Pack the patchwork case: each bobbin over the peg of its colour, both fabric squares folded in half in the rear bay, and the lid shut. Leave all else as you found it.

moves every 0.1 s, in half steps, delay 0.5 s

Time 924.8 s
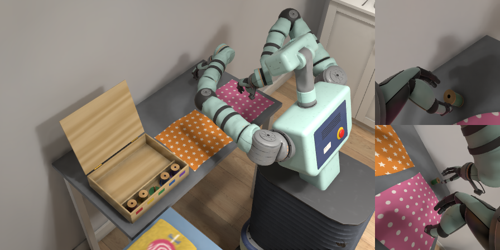C546 R559804592518597519430500571038t513514604i517564605m503565605e601733627 L513812626500600500593500463050t513492605i518430606m504431605e515770544

Lt500496500i500506500m500505500
Lt500495500i500506500m500505500
Lt500495500i500506500m500505500
Lt499500500i500501500m500503500
Lt500495499i500504499m500501499
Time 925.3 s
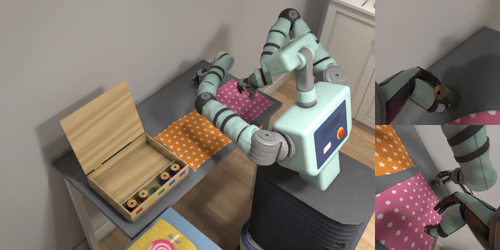C546 R559804592518597519430500571038t513514604i517564605m503565605e601733627 L513820626500600500593500463036t513486605i518437606m504438605e515775544

L501490497t501489498i500507498m500502499
L501476497t501484496i500509497m500503498
L499458491t501485497
L495440480t501485496i499510497m500505498
L487440457500496500500t501486497
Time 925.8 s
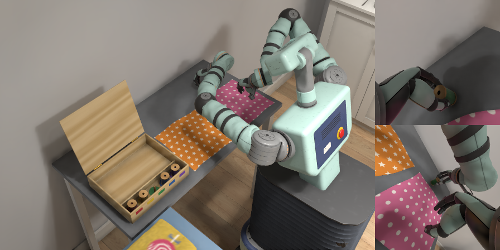C546 R559804592518597519430500571038t513514604i517564605m503565605e601733627 L513820626500600500593500463029t513485605i518442606m504443606e515775544

L476458426500494500500m500506499
L470474407500494500500
L466482400497492499500
L466484400497490499500
L468484401497492499500
